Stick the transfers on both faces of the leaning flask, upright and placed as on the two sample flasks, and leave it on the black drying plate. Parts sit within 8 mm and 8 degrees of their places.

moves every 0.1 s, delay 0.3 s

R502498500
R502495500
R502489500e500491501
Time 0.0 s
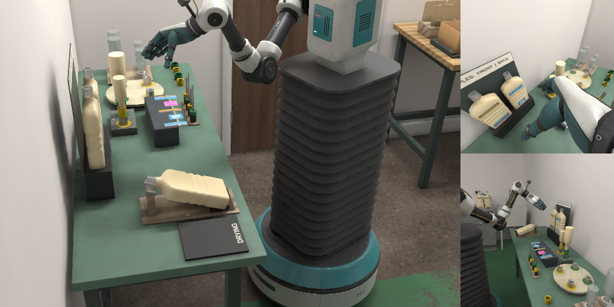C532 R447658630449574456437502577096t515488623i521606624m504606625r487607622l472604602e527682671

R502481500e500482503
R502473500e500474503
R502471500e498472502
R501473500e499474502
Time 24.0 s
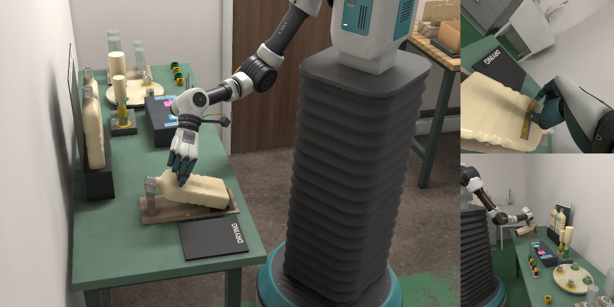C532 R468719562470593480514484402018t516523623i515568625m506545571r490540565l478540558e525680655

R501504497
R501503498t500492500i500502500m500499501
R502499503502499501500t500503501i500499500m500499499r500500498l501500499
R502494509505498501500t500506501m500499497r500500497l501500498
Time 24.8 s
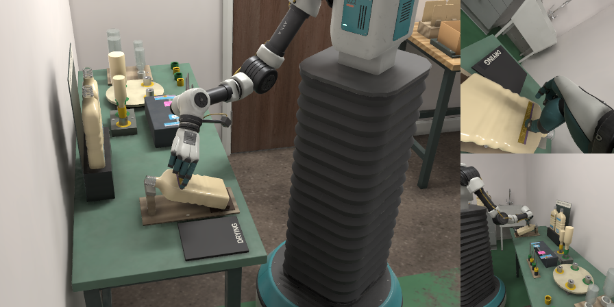C532 R469718562469594485516490402032t515511624i515574625m506543571r490540564l479539557e524679654

R498506502r500501503l500500502
R500501501t499501500r500500502l500500501
R503492501
R507481501i499502501
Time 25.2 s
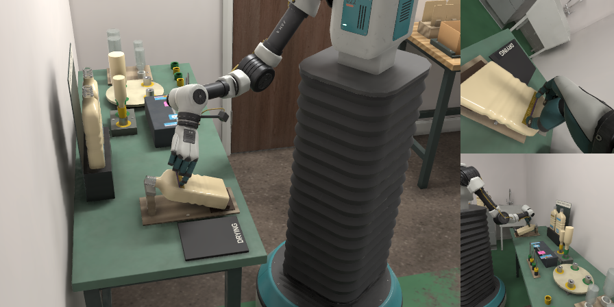C532 R467720568466594494521501402030t516514625i515577625m506543574r490540565l479539558e523678654

R509475501
R509477502i500499500
R506486502
R503494500
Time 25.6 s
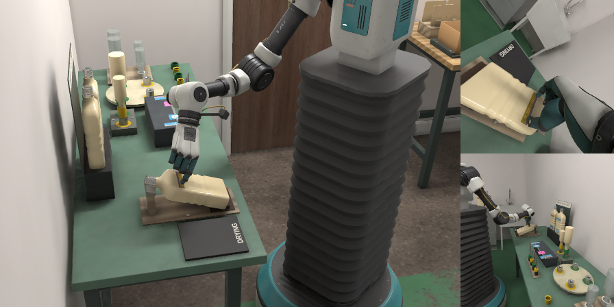C532 R469715568467594495520502402031t515515625i515579626m506543574r490540566l478539559e523679656

hold
R501498499
R501497502501499501500t500494500i500506500
R500493512503495502500t500485500i500516500
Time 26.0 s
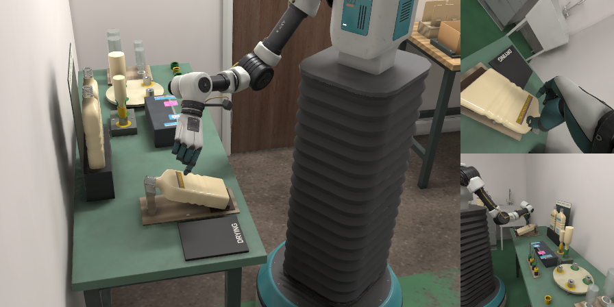C532 R470711569466594495520502402030t515515625i515578625m506543574r490540566l478539559e523678656

R498490526506490504500
R492492542511483507500
R486496554514477508500
R482498561516473508500
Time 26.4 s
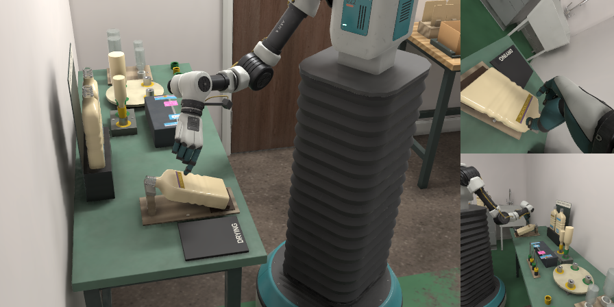C532 R470709572465594496525505403045t515506625i515589626m506543574r490540566l478539559e521677660

R481499563516472508500
R480498562515472507500
R478497562515472505500
R476497561514473503500
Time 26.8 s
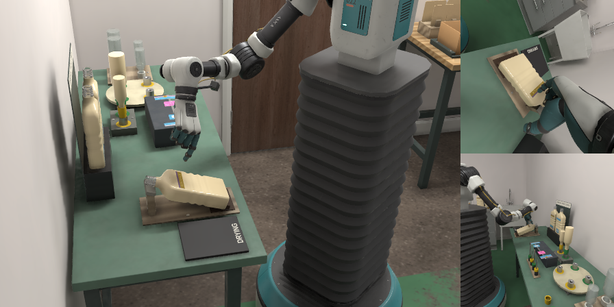C532 R463708595455589501553528420053t515500625i515594625m506543574r490540566l478539559e513671675

R475496561513474502500
R476496561511476501500
R477497563511477500500
R480499562510480498500
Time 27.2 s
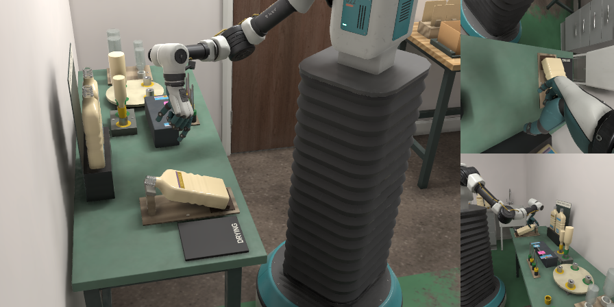C532 R453707621449586499577545454053t515500625i515594625m506543574r490540566l478539559e507661688

R483500563509481496500
R486501564508483495500
R489502564506486494500
R493502566506488493500
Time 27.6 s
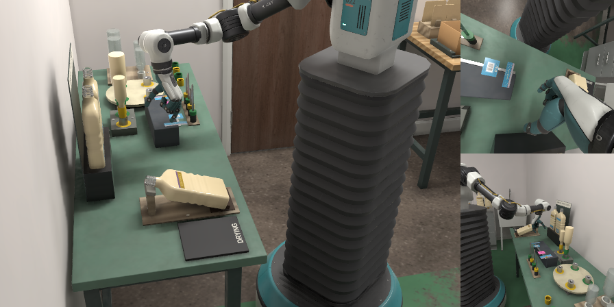C532 R444707648451587495587548487053t515500625i515594625m506543574r490540566l478539559e504650699

R496501566505489492500
R499500565504490492500
R501500565504491492500
R504500560503493493500
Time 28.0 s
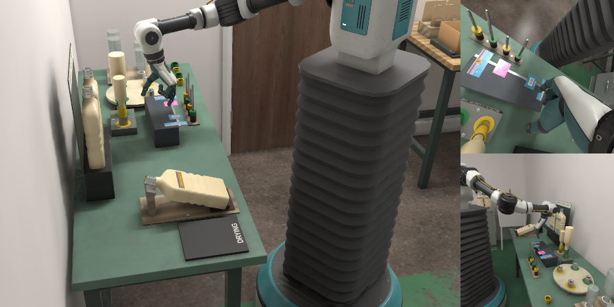C532 R440709675461592494591539510053t515500625i515594625m506543574r490540566l478539559e503640707

R506501553502495494500
R506504538502497495500
R505506523502498497500
R504505509
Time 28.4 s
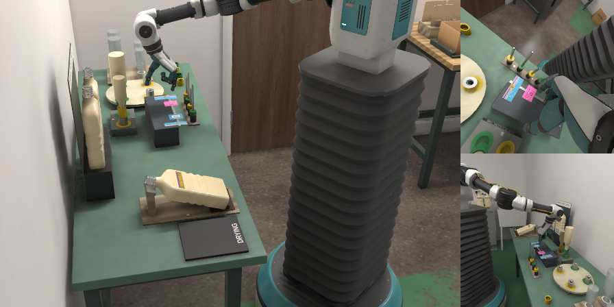C532 R441710702473596493593528522053t515500625i515594625m506543574r490540566l478539559e504634711

hold
hold
hold
hold
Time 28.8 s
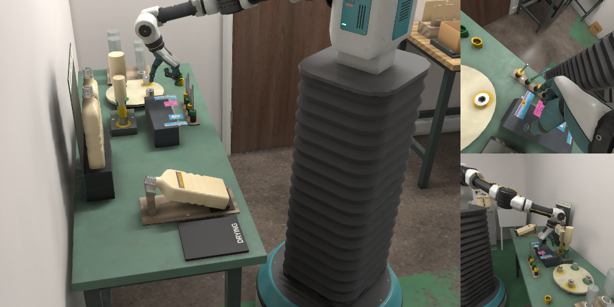C532 R442712711477597494594524525053t515500625i515594625m506543574r490540566l478539559e504635710

hold
R502497498
hold
R502497499
hold
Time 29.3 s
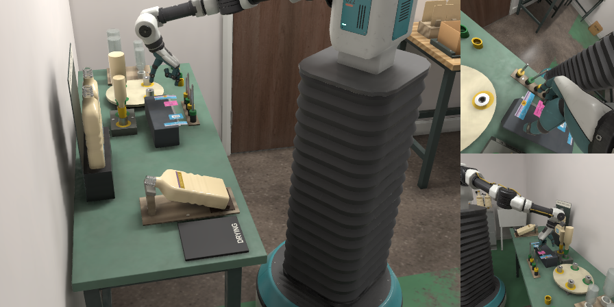C532 R442712711476597494594524525053t515500625i515594625m506543574r490540566l478539559e504635710

hold
R506509500
R509520501500499500500
R510525501
R508521501
R505517500499500500500
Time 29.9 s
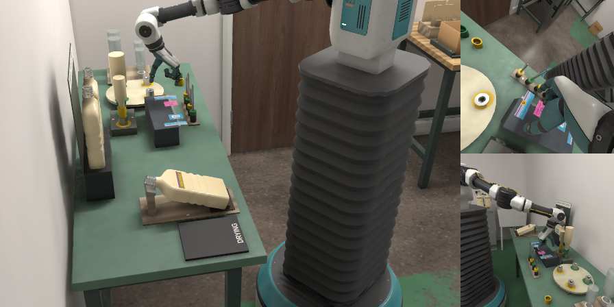C532 R443715711477597494594524525053t515500625i515594625m506543574r490540566l478539559e504637710

R502514499
R502511498500500500500
R502509498
R500503498
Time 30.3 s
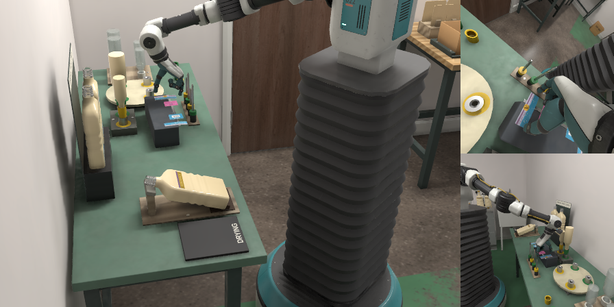C532 R445724711477597493594524525053t515500625i515594625m506543574r490540566l478539559e505642707

R498497498
R496494498
R496494498
R496492497
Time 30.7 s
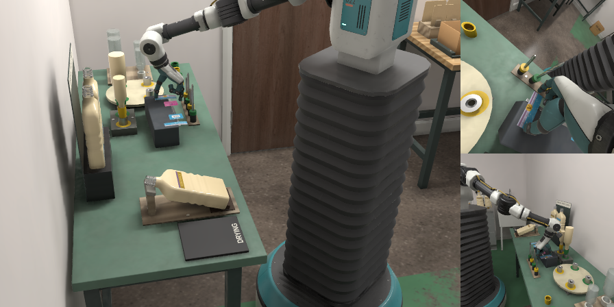C532 R445728711477597493594524525053t515500625i515594625m506543574r490540566l478539559e504644704

R496491497
R495491497
R496492497i500499500
Rt500504501i500495501m500500499r500500499
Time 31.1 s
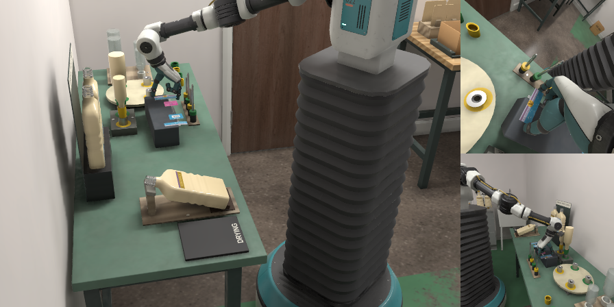C532 R442726710477597493594524525054t515500625i515594625m506543574r490540566l478539559e502643702

R502497499t500505501i500494501m500500497r500500497l501500498
R504498500t500503500i500496500m500500501r500501500l501500501
R505498500t500500499r500500501
Rt500500499i500499499m500500502
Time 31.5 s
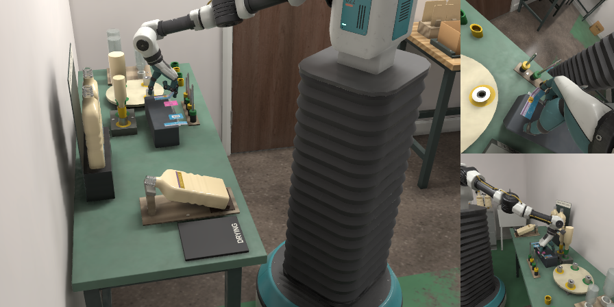C532 R440724710477597493594524525050t515502625i515591626m506543573r490540566l478539559e501643700

R504498500t500502500i500497500
R504498500t500504500i500496500
R505498500t500510500i500495500
Rt500503500i500496500
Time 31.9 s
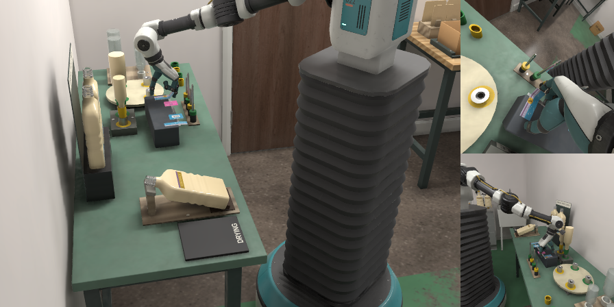C532 R441724710477597493594524525046t515504624i515588625m506543574r490540566l479539560e501643702

R504498500t500507500i500495500
R504498499t500503500i500495500
R505498500t500508500i500495500
R504498500t500503500i500495500
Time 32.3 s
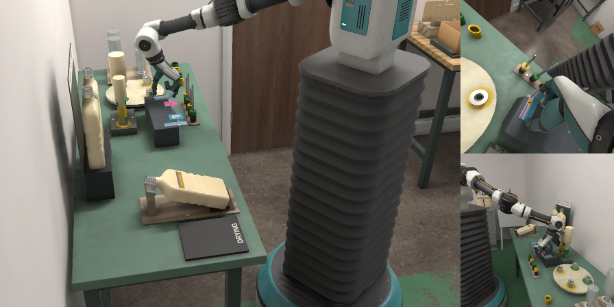C532 R442725710477597493594524525037t515511625i515582625m506543574r490540566l479539560e502643703

R504498500t500503500i500495500
R504498499t500504500i500495500
R504498500i500495500
R504498500t500505500i499495500
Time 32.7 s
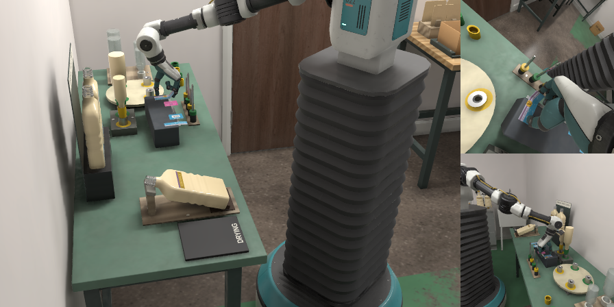C532 R443725711477597493594524525028t515517625i515576626m506543574r490540566l479539560e503643704

R504498500t500505500i499495500
R505498499t500505500i500495500
R505499499t500505500i500494500
R505499500t500505500
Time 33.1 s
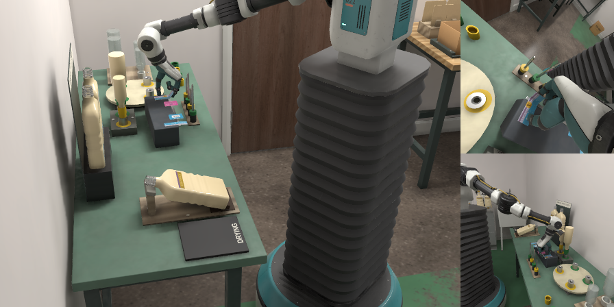C532 R444725711477597493594524525020t515521625i515570626m506543574r490540566l479539560e504643705

R505499500t500506500i500494500
R505498500t500506500
R505498500t500505500i501494500
R504498500t500506500
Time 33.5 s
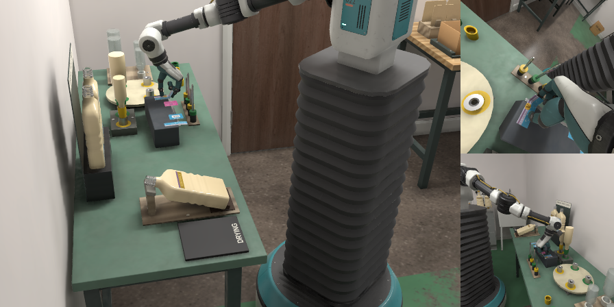C532 R445725711477597493594524525011t515528625i515564626m506543574r490540566l479539560e505642707

R504498500t500504499i501495499l500500499
R505499500t500507498i501493498m500500497r500500497l500500497
R505499500t500502499i500497499m500501500r500500499l500500499
Rt500505499i500496499m500500498r500501498l500500499
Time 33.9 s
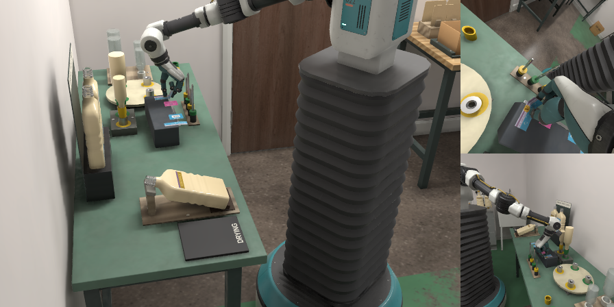C532 R446726711477597493594524525001t515534625i516558626m506543574r490540566l479539560e506642708

Rm500500497r500501498l500501498
Rr500500497
Ri500497499m500500497r500500497l500500498
Rm500500497r500500497l500500498
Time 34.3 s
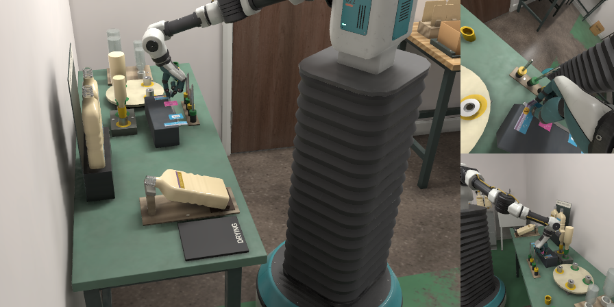C532 R447726712477597493594524525000t515539623i517553625m506544573r490540564l479539558e506642709

R501496499m500500497r500501498l500500498
R500494499
R499490498t500503499r500501499
R498486498
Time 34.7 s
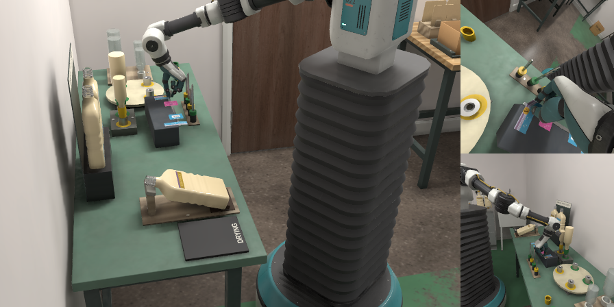C532 R447726712477597493594524525000t515539624i517553625m506544568r490541560l478540555e506642709

R497481498
R494476497
R493471497
R492469496
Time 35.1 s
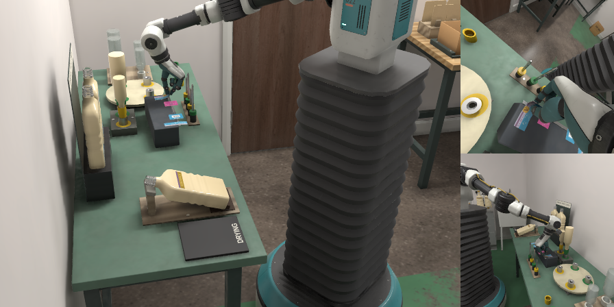C532 R446722711477597493594524525000t515540623i517553625m506544567r490542559l478540554e505639710

R495475497
R499487498t501503499
hold
R502498500
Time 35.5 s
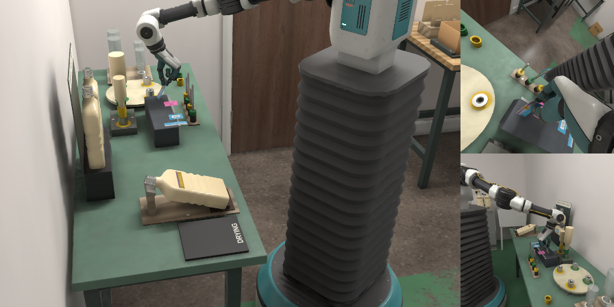C532 R442711710477597493594524525000t515540623i517552625m506544567r490542559l478540554e503634711

hold
R501494492t500502499
R499487480501502501500
R501483465502504502500t500502500
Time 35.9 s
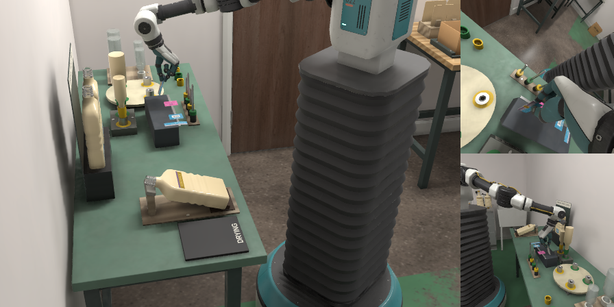C532 R442710710477597493594524525000t515540623i517552625m506544567r490542559l478540554e503633711

R506483449503506503500i500498500
R513486440504507504500i500499500r500500501
R521488436504507505500i500498499m500500501
R527491438503508506500t501503499i501497499
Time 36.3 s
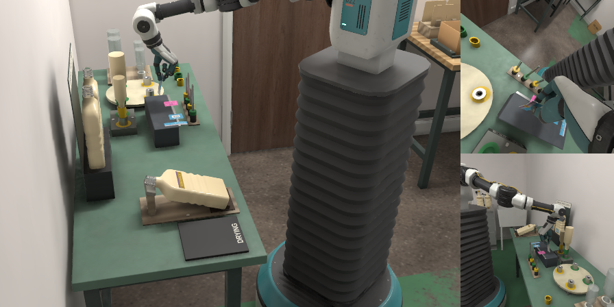C532 R442705700475597496594525522000t515539624i517552624m506544567r490542559l478540554e503633710

R532493440502508507500
R535496441500509509500l501500501
R537499441499511511500i500497499
R536503440496514513500
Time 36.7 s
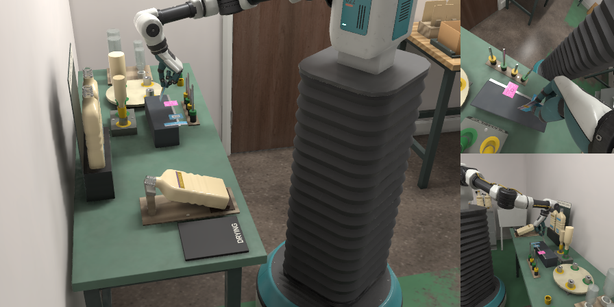C532 R450701675467594505594532514000t515540624i517553625m506544568r490542560l478540554e504638709

R532507439493516516500
R529510438489520516500
R528512438485524515500
R528512439482528512500
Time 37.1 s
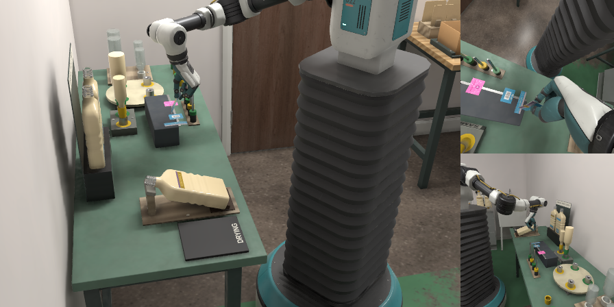C532 R464701650452587509588548497000t515540624i517552625m506544568r490542560l479540555e507649704

R530511441480530507500
R532508443479531502500
R533505446478531499500
R533502450477531496500
